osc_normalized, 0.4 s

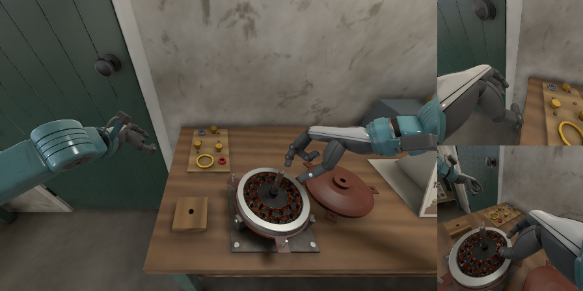R 464 -171 128, -20 49 -85, 91 41 1, 15, tips 16 25 124, 16 67 125, 7 44 71. L 599 194 85, 36 -57 -74, -82 -57 4, 29, tips 16 -17 107, 16 -78 109, 6 -43 75. Base. Head 0 43. Camera 231 0 414, 73 0 -68, 0 -100 0

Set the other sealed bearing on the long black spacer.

[0.149, -0.188, 0.066, 0.143, -0.005, -0.436, 0.67, -0.007, 0.001, 0.002, 0.000, 0.000, 0.000, 0.000, 0.000, 0.017, 0.416, -0.407, -0.060, 0.085, 0.036, -0.004, 0.67, 0.011, -0.073, -0.023, 0.015, 0.067, -0.045, 0.000, -0.001, -0.025, 0.000, 0.000, 0.000, 0.000, 0.000]
